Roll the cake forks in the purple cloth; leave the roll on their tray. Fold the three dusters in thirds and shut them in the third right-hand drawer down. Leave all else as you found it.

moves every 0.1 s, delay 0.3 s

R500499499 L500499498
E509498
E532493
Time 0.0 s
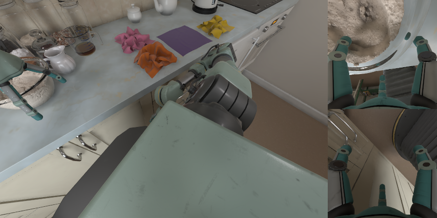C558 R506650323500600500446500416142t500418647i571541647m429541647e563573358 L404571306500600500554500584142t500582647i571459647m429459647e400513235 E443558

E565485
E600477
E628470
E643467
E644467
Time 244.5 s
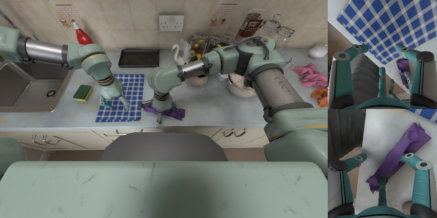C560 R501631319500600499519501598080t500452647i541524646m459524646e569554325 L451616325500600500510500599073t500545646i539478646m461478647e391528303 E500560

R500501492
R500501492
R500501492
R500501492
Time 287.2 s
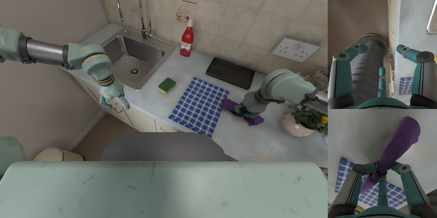C560 R604626317509599515447517417003t500490646i508505645m492506646e646561256 L451617326500600500510500599073t500545646i539478646m461478647e392528304 E500560

R528497474500505499500 B504512522
R526498475500505499500 B504512521
R525498476500505500500 B504511520
R524499477500504500500 B503511518
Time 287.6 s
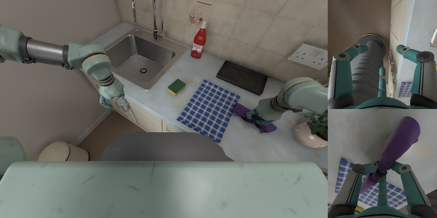C560 R613626309510599514442517420003t500490646i508505645m492506646e648550246 L451617326500600500510500599073t500545646i539478646m461478647e390528303 E500560

R523498478500504500500 B503510517
R521499478500504500500 B503510517
R519498479500504500500 B504509516
R517498481500504500500 B503508514
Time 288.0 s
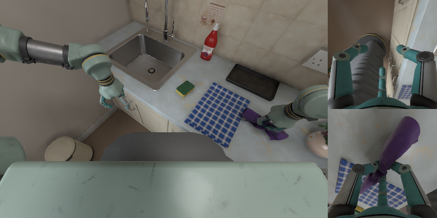C560 R623626301511598513438517424003t500490646i508505645m492506646e649540237 L451617326500600500510500599073t500545646i539478646m461478647e391528304 E500560

R516498482500503500500 B503507513
R515499483500503500500 B502507512
R513499484 B502506511
R510498486500502500500 B502505509
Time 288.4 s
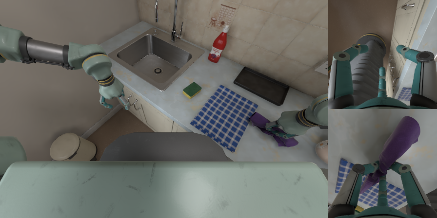C560 R629626295511599513435517426003t500490646i508505645m492506646e649532231 L451617326500600500510500599073t500545646i539478646m461478647e391528304 E500560

R509498488500502499500 B502504508
R508498490 B501504507
R506498492500502500500 B501503506
R504498493 B501503504
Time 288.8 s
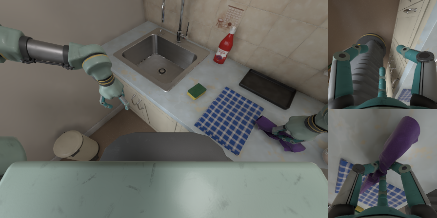C560 R633626291512598513433517428003t500490646i508505645m492506646e647527229 L451617326500600500510500599073t500545646i539478646m461478647e390528304 E500560

R502498494 B501502503
R502499496
hold
hold
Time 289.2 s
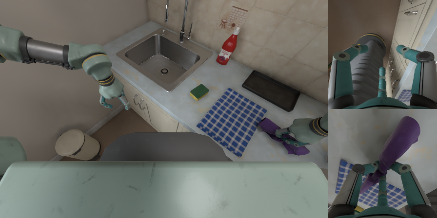C560 R635626288512599512432517429003t500490646i508505645m492506646e647525227 L451617326500600500510500599073t500545646i539478646m461478647e390528304 E500560

hold
R499498499
hold
hold
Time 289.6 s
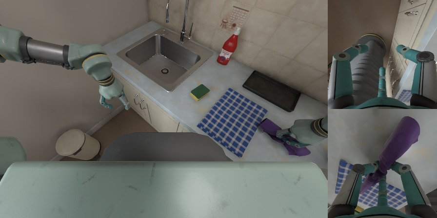C560 R635626288512599512432517429003t500490646i508505645m492506646e646525227 L451617326500600500510500599073t500545646i539478646m461478647e390528304 E500560

hold
E490498
E466493
E432486
E397479
E372474
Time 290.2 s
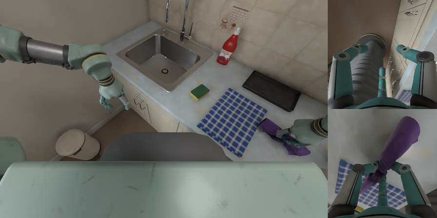C560 R633626292511599513434517427003t500490646i508505645m492506646e647525232 L447617324500600500507500600073t500545646i539478646m461478647e388528300 E498560

E362473
E369474
E393479
E429486
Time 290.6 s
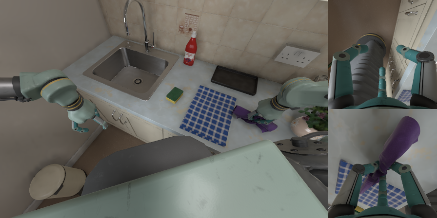C555 R601627335506599516466517408003t500490646i508505645m492506646e636527283 L417618295500600500469500595073t500545646i539478646m461478647e371530250 E476555

hold
hold
hold
hold
